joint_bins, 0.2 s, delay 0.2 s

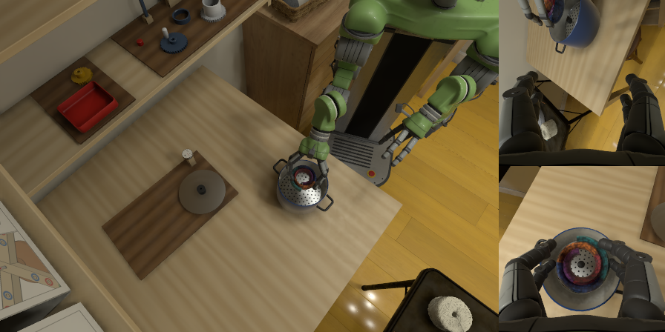R joints 6 -24 95 73 47 -129 136, 555 -245 164, 65 -6 -76, -9 -100 0, 62, tips 18 -46 147, 18 33 146, -18 50 146, -18 -53 146. L joints -31 -38 91 107 119 153 136, 392 -3 198, 58 -41 -70, -75 6 -66, 126, tips 18 74 147, 18 -74 147, -18 -74 147, -18 74 147. Torso joints 439. Base. Camera 947 -267 1079, -38 -16 -91, -31 95 -4

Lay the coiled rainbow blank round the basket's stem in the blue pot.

128 123 120 134 122 136 123 127 128 128 128 128 128 128 128 128 128 128 128 128 128 128 128 128 128 128 128 255 128 128 128 128 128 128 128 128 128 128 128 128 128 128 128 128
